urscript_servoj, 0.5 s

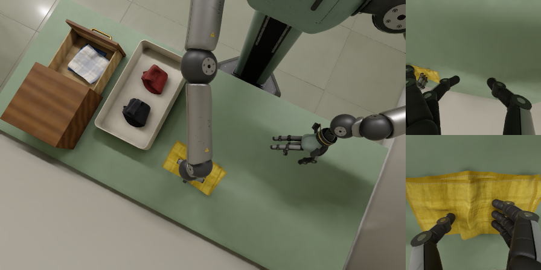R joints 77 -13 -131 24 -60 27 50, 652 -40 802, 0 -1 -100, 3 100 -1, 69, tips 0 -44 145, 23 43 146, 0 43 146, -23 43 147. L joints 11 79 -42 133 -38 -38 23, 426 298 890, 49 -14 -86, 4 99 -14, 52, tips 0 36 145, 23 -102 129, 0 -34 147, -23 -103 129. Torso joints 797. Base. Camera 622 -5 1783, -12 -6 -99, -46 89 0
servoj([1.3407, -0.2210, -2.2822, 0.4104, -1.0502, 0.4660, 0.8696]) # right
rq_move(115) # right
set_thumb([0.000, -0.044, 0.145]) # right
set_index([0.023, 0.043, 0.146]) # right
set_middle([0.000, 0.043, 0.146]) # right
set_ring([-0.023, 0.043, 0.147]) # right
servoj([0.1888, 1.3864, -0.7338, 2.3169, -0.6700, -0.6709, 0.4090]) # left
rq_move(151) # left
set_thumb([0.000, 0.036, 0.145]) # left
set_index([0.023, -0.102, 0.129]) # left
set_middle([0.000, -0.034, 0.147]) # left
set_ring([-0.023, -0.103, 0.129]) # left
set_torso([0.797])
set_base([0.000, 0.000, 0.0000])

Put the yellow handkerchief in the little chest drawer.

servoj([1.3315, -0.2261, -2.2653, 0.3911, -1.0599, 0.4537, 0.9061]) # right
rq_move(113) # right
set_thumb([0.000, -0.045, 0.145]) # right
set_ring([-0.023, 0.042, 0.147]) # right
rq_move(148) # left
set_middle([0.000, -0.034, 0.146]) # left
